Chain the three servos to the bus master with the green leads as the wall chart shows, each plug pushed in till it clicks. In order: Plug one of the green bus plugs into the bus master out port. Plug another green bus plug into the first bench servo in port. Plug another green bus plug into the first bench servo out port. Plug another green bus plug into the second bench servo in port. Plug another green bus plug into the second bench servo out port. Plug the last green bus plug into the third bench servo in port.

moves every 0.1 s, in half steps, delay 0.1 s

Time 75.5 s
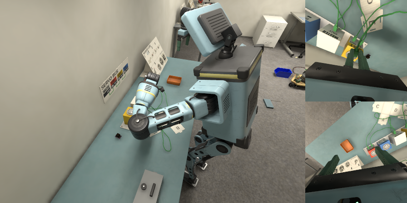C543 R555619522501600500438501421110e613599561 L489679440475597501496500400014e486640362

L554510623502520500500e482476629
L552534622502520500500e497494627
L550562620500520498500e511524620
L544588612500520498500e525546607
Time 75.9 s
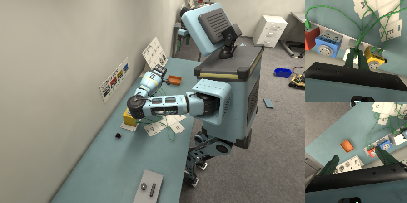C543 R556619522501600500438501421110e613599561 L500685468475597504481499402014e482638392

L536604602502518500500e533554591
L518602575504512501500e530550559
L501588546502508499500e521542530
L493556521502504499500
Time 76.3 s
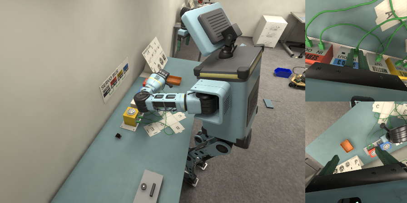C543 R556619522501600500438500421110e613599561 L506708488476597507469499405014e489650413

L493530504
hold
L498504500
hold
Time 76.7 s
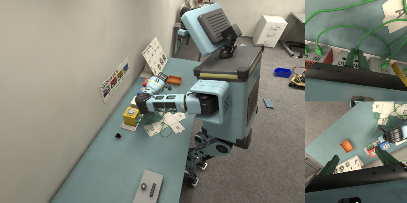C543 R555619522501600500438500421110e613599561 L505711489476597508469500405014e490652413

hold
L500500498
hold
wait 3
L493500496
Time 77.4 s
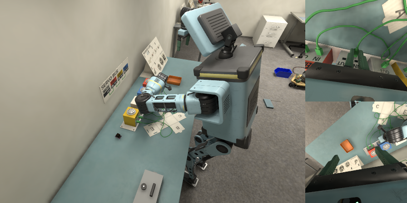C543 R555619522501600500438500421110e613599561 L505711489476597508469500405014e490652413

L487500493500502502500
L485500492500504502500
L484500492
L484500496
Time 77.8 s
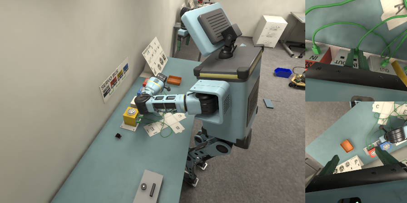C543 R555619522501600500438500421110e613599561 L503712487475596508467500406014e489651411

L487500503
L488500505
L488500505
L486500505
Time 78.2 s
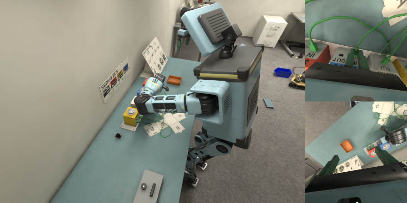C543 R556619522501600500438500421110e613599561 L500712488475597508467500406014e489651410

L482500506
L482500506500500502500
L480502507
L480502507
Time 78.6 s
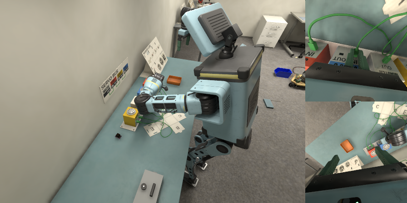C543 R556619522500600500438500421110e613599561 L499711488476597508467499406014e489651411

L480502507
hold
hold
L491502504
L496502501
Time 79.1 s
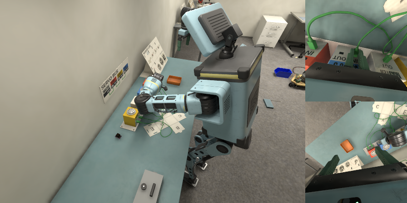C543 R556619522500600500438500421110e613599561 L498711489476597507467499406014e489651411

L500502500
L502500499
hold
hold
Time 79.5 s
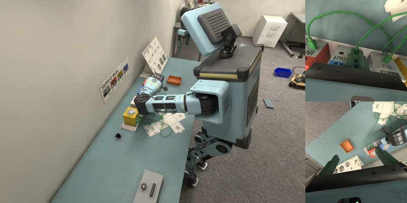C543 R555619522501600500438500421110e613599561 L498712489475596508467500406014e489651411

L502500499500500500516
hold
hold
hold
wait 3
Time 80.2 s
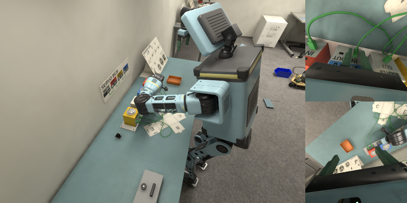C543 R555619522501600500438500421110e613599561 L498712488475596508467500406030e489651411

hold
L502496500500500500514
L504486499
L511472497500502498500e494482499
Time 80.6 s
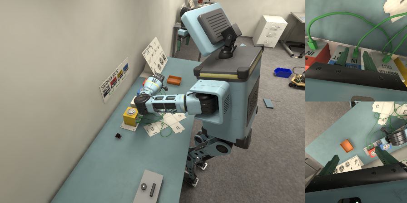C543 R555619522501600500438500421110e613599561 L498711488475596508467499406044e489651411

L517460492
L528462478499508498500
L542480457498518493500
L555492436497530489500
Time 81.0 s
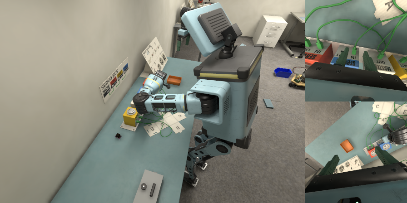C543 R555619522501600500438500421110e613599561 L504703485477597509462500407044e487647409

L572498417493540486500e487496443
L582502405489544487500e489496446
L585506400487546486500e494502449
L585524402487546486500e500512452
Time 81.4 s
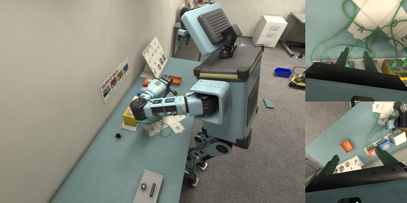C543 R555619522501600500438500421110e613599561 L520703465489599509436500423044e485647397

L582548405487544486500e506524460
L568568418488536489500
L548578440491526494500
L530566464495516497500
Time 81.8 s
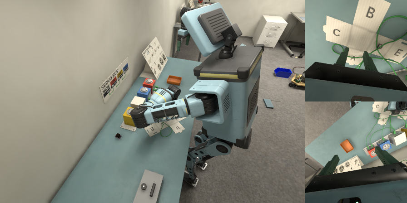C543 R555619522501600500438500421110e613599561 L536715446499600502416500446044e486652388

L512542485496506499500
L503520497
hold
hold
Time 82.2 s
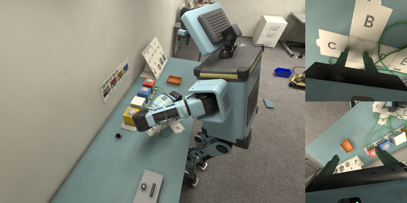C543 R555619522501600500438500421110e613599561 L539723443500600500414500450044e488658386

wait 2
L500502500
hold
L500504500
hold
L500504500
